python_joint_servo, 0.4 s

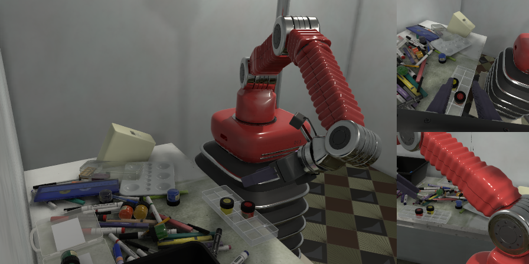R joints 23 57 60 -31 106 -35, 484 -344 125, -77 -21 -61, -26 97 0, 46. Camera 1095 -832 561, -81 44 -38, 47 88 2
arm.servo_j([0.403, 0.996, 1.045, -0.540, 1.857, -0.610])
arm.gripper.move(0.046)

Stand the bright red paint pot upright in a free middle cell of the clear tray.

arm.servo_j([0.406, 0.977, 1.049, -0.532, 1.858, -0.619])
